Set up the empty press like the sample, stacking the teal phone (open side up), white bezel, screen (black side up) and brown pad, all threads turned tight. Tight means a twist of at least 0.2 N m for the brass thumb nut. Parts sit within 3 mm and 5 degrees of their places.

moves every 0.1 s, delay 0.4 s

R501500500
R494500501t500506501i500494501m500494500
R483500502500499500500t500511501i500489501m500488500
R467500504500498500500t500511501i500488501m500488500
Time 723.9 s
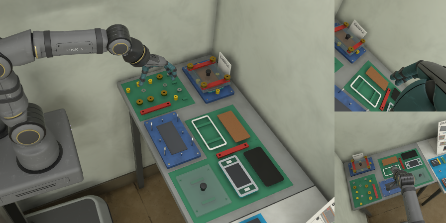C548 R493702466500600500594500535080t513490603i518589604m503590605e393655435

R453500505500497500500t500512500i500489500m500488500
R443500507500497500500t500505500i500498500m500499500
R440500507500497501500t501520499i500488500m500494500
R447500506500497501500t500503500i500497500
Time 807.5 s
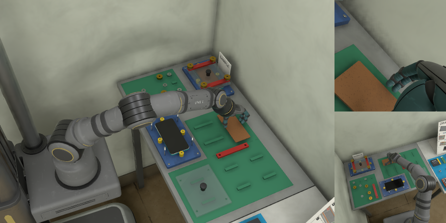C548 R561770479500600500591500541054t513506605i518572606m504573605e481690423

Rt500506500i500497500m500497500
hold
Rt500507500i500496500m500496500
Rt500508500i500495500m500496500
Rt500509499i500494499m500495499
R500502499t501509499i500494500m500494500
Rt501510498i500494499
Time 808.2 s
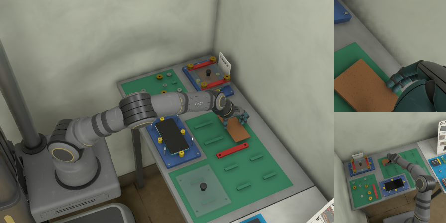C548 R561771480501600500591499541051t513508605i518571606m504572605e482690424

Rt501510499
Rm500494499
R500501499
R500493499
R499482499
R493467498
R483459496
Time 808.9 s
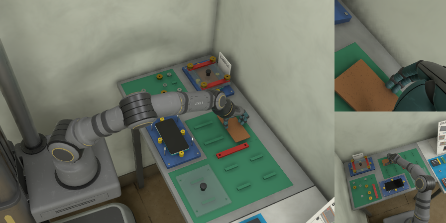C548 R561771480501600500591499541047t513510605i518569605m504571605e482690424

R467464492
R453475488
R443488486
R439494485500500501500
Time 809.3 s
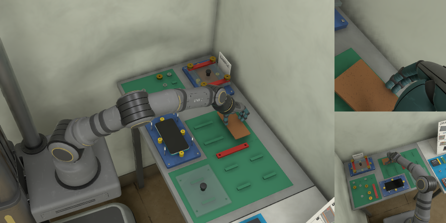C548 R560764479500600500591500541047t513510605i518568605m504570605e480688423

R438498485
R441499486e447475503
R454500489
R469501492
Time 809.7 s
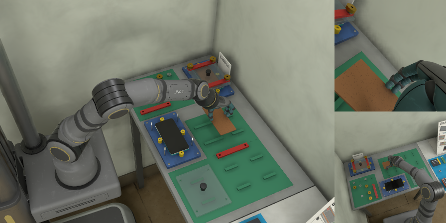C548 R543755475501600500591499541047t513510605i518568605m504570605e466675420

R480500495
R484499496
R484499496
R484500495
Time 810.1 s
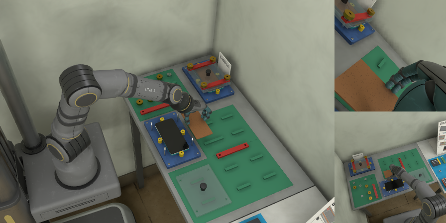C548 R524755471501600500591499541047t513510605i518568605m504570605e448665421

R483501495
R476505493500500501500
R466508491
R466513491500500500500
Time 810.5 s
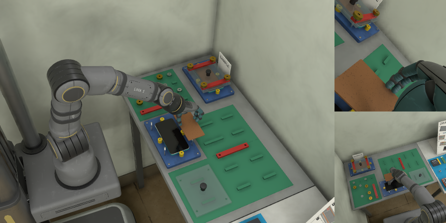C548 R518754469500600500591499541047t513510605i518568605m504570605e440663423

R478517494
R490517498
R497511500
hold
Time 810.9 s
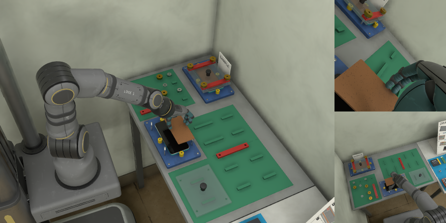C548 R508757467500600500591500541047t513510605i518568605m504570605e434662420

R500501500
R501500500
hold
R502500500
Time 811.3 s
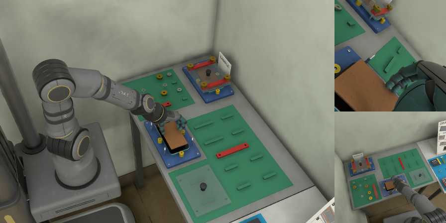C548 R504762466500600500591500541047t513510605i518568605m504570605e432662422

R502501501
R503503501e505500503
R502504501
R501505500
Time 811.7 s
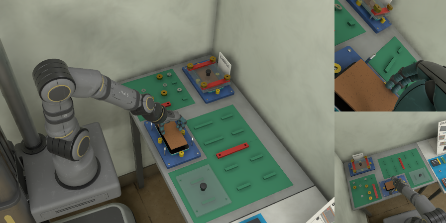C548 R504762466500600500591500541047t513510605i518568605m504570605e432662422

R501506500
R501506499
R501506500
R501505499
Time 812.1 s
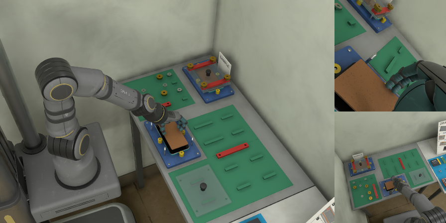C548 R505763466500600500591500541047t513510605i518568605m504570605e433662424

R500505500
R500504500
Re501500503
Re502499503
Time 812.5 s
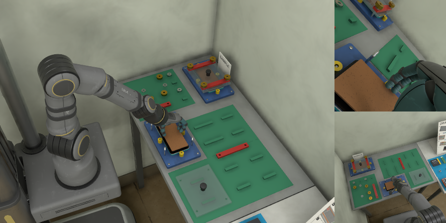C548 R505765466500600500591500541047t513510605i518568605m504570605e434662427

R500500500e504493507
hold
hold
hold
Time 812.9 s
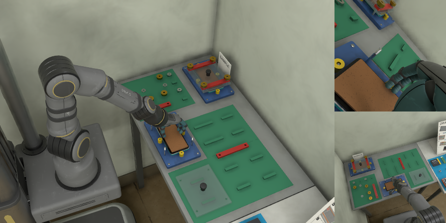C548 R505766466500600500591500541047t513510605i518568605m504570605e434663427

hold
hold
hold
hold
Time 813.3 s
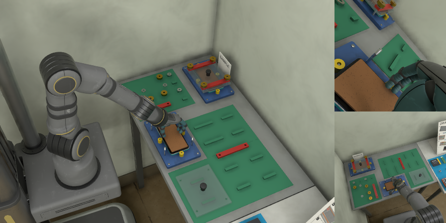C548 R505766466500600500591500541047t513510605i518568605m504570605e434662429

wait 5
Re502500496
hold
hold
Re504500494
Re505500491
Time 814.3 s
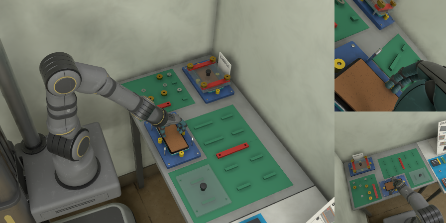C548 R505766466500600500591500541047t513510605i518568605m504570605e434662429

Re507501486
R501500499e509502482
Re512504474
Re517507466
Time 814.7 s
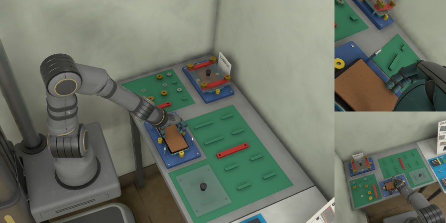C548 R505766466500600500591500541047t513510605i518568605m504570605e435662427

Re519511462
Rt500507499i500497500m500497499e514509471
Rt500501500i500502500m500501500
Rt500495500i500506500m500504500
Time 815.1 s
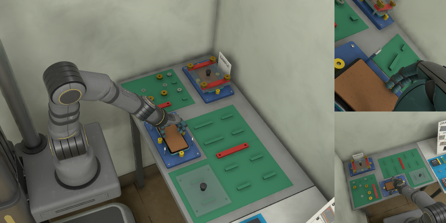C548 R505766466500600500591500541047t513510605i518568605m504570605e438663421

Rt500493500i500506500m500504500
Ri500505500
Ri500502500
Rt500499500
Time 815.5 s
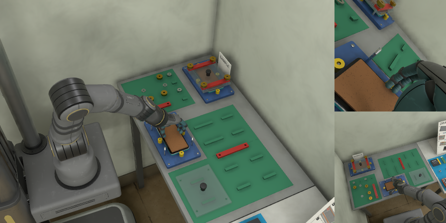C548 R505766466500600500591500541047t513510605i518569605m504571605e444666410

hold
R501498500
R501497500
R500495500
R500493500
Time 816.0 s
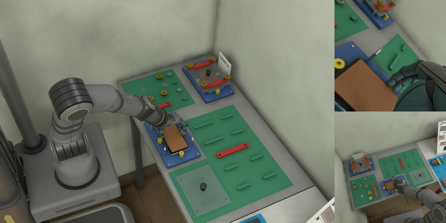C548 R505766466500600500591500541058t513504605i518575605m504575605e444666411

R500494500
hold
hold
hold
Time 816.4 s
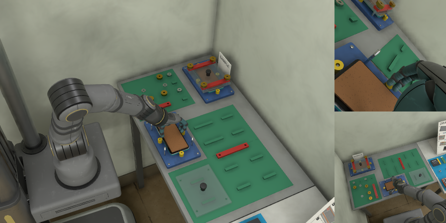C548 R505765466500600500591500541058t513504605i518575605m504575605e443666410

hold
hold
R501500500
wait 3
R503492496t500505500i500494500m500495500
R505485491t500510500
R512483476t500505500m500495500
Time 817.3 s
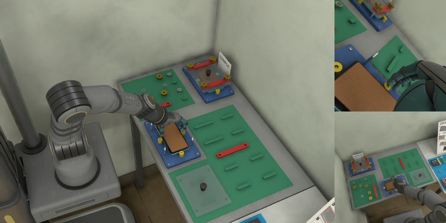C548 R505764466500600500591500541058t513504605i518575605m504575605e442666409

R518487461t500504500i500495500m500495500
R523493450t500503500i500495500m500495500
R525497446t500501500i500499500m500500501
R526499445t500506500i500497500m500499500
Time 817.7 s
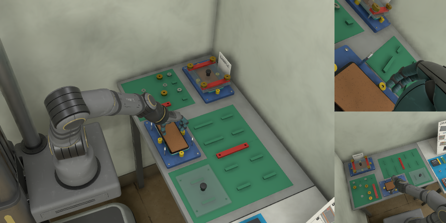C548 R506761464500600500591500541048t513510605i518570605m504571605e442667405

R526499444t500499500i500499500
R526499444t500504500i500496500m500497500
R526499445t500500499i500499500m500498500
R525499447t500501500i500501500
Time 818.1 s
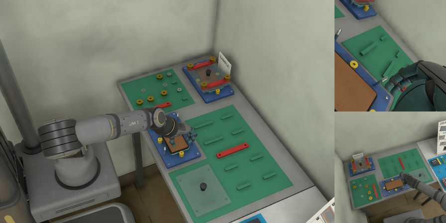C548 R514758447500600501591500541042t513512605i518566605m504567606e439675389

R524499451499499500500t500499500i500501500
R519499460i500501500e500524484
R514500471
R508500484
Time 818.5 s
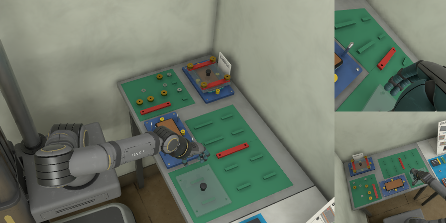C548 R523758427500600501591500541037t513515604i518563605m504565605e436686377

hold
hold
hold
hold
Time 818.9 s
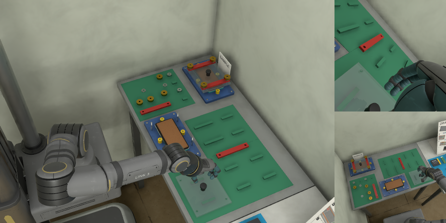C548 R529758413500600500591500542038t513514605i518565605m504565605e436695370

hold
R500499501
hold
R501499501
hold
R501500501
hold
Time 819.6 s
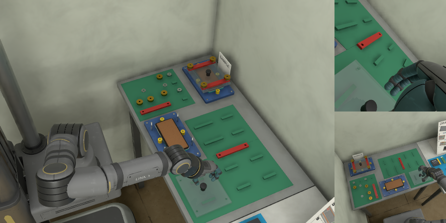C548 R530758412500600500591500542038t513514605i518565605m504565605e436695370

hold
R500506501
R499513501
R499521501
R500524500500501500500
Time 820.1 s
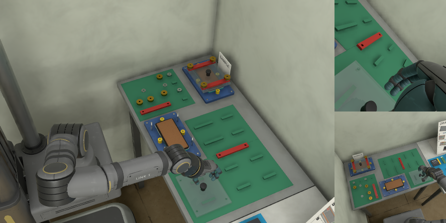C548 R530758413500600500591500542038t513514605i518565605m504565605e436695370

R501522500
R500516500
R500509500
hold
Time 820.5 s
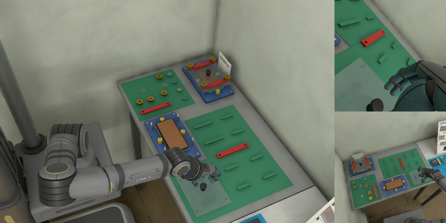C548 R530763413500600500591500542038t513514605i518565605m504565605e437695370

hold
hold
Rt500503500i500497500m500497500
Rt500505500i500495500m500495500
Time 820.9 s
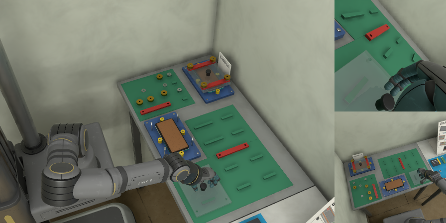C548 R530768413500600500591500541038t513514605i518565605m504565605e439696370

Rm500495500
Rt500505500i500495500m500495500
Rt500504500i500495500m500495500
Rt500504500i500495500m500495500
Rt500504500i500495500m500495500
Rt500505500i500495500m500495500
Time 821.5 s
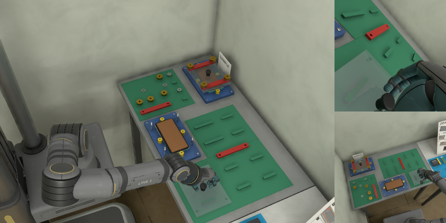C548 R530768413500600500591500541030t513518605i518561605m504561605e439696370

Ri500495500m500495500
Ri500495500m500495500
Rt500499500i500498500m500494500
Rt500505499i500498499m500499499
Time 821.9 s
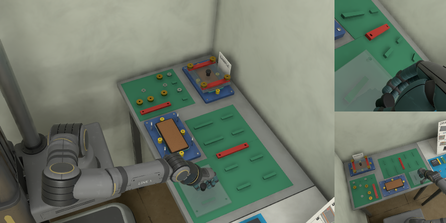C548 R530768413500600500591500541020t513522605i518555605m504555605e439696370

Rt500510497i500496498m500499498
Rt501512497i500495498m500499498
R501499501
R501493501i499494498m500496498
R500484501e495500499
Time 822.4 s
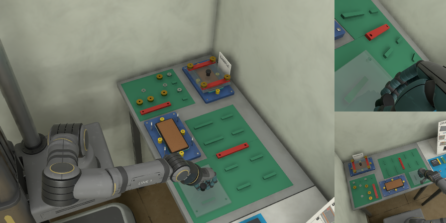C548 R530768413500600500591500541015t513523605i518551605m504550606e439696370

R498472504e491497500
R495464511
R489467526t501511497i500493498m500496499
R482475540
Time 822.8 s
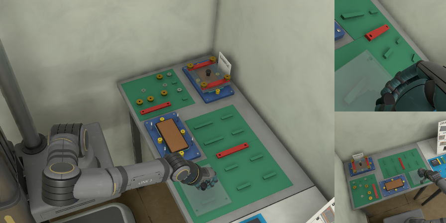C548 R530767413500600500591500541013t513525604i518551605m503551605e439695370

R477487551
R475494555e500472522
R474499557e503473525
R474500557e505473528
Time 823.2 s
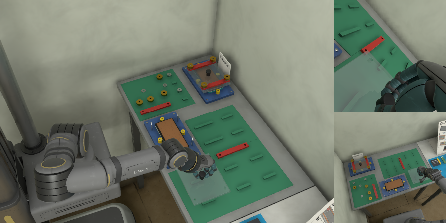C548 R527756418500600500591500541013t513526604i518551605m503551605e436692372

R474500556
R475500555
R476500551
R479500546
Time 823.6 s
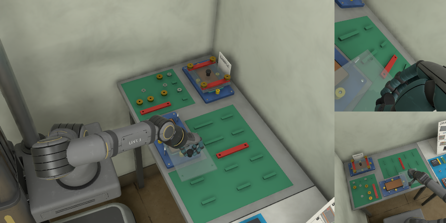C548 R518754438500600500591500541013t513526604i518551605m503551605e435682380

R483500536
R489499526
R494499514
hold
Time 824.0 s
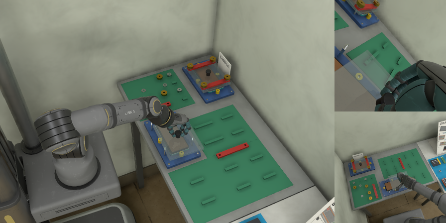C548 R509754457500600499591500541013t513526604i518551605m503551605e437672392

hold
hold
hold
hold
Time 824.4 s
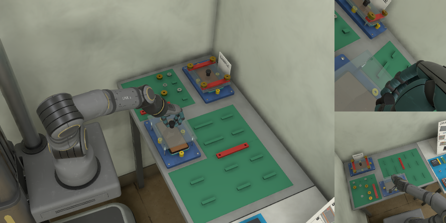C548 R504754466500600500591500541013t513526604i518551605m503551605e438668400

hold
R501500499
hold
hold
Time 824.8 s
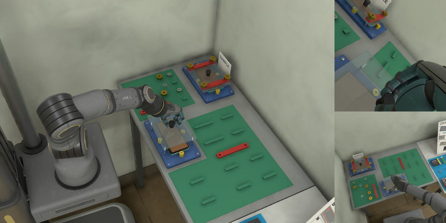C548 R504754466500600500591500541013t513526604i518551605m503551605e438668400

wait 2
R500500499500498500500
R500501499500497500500
R500503499500497500500
R501504500
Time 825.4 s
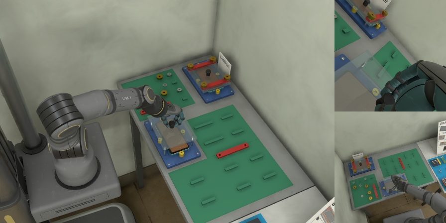C548 R504754466500600500591500541013t513526604i518551605m503551605e438668400

R501505500
R501505500
R500506500
R500506500
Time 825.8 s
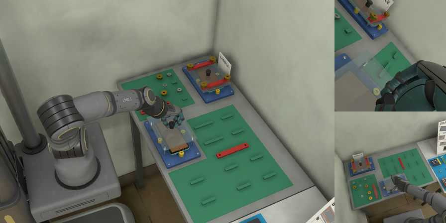C548 R504755466500600500590500543013t513526604i518551605m503551605e439669399

R500506500
R501505500
R501505500
R501505500
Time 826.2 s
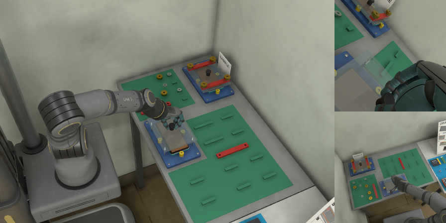C548 R504757466500600500590500544013t513526604i518551605m503551605e439668402

R500506500
R500506500
R500506500t500511497m501496498
R501505500
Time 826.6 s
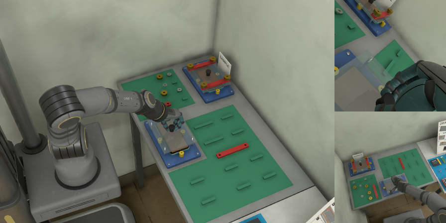C548 R504759466500600500590500544013t513526604i518551605m503551605e439666405

R500506500
R500505499
R500504499
hold
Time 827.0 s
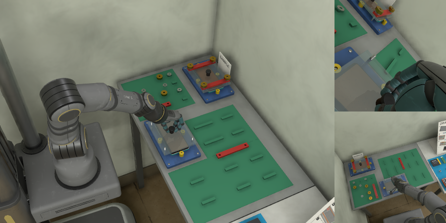C548 R504762466500600500590500544013t513526604i518551605m503551605e439665409

hold
hold
R501500500t500505499i499496499m500498500
R501499500t500501500i500499500m500499500
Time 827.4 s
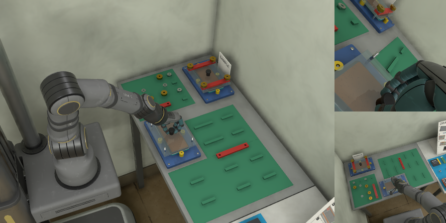C548 R504763466500600500590500544012t513526604i518551605m504551605e438664413

Rt500499500i500501500m500501500
R501497500t500499500i500502500m500502500
R501493500t500498500i500502500m500503500
R501488501t500498500i500503500m500503500
R499482502500497500500t500493500i500508500m500507500
R497479506500493500500
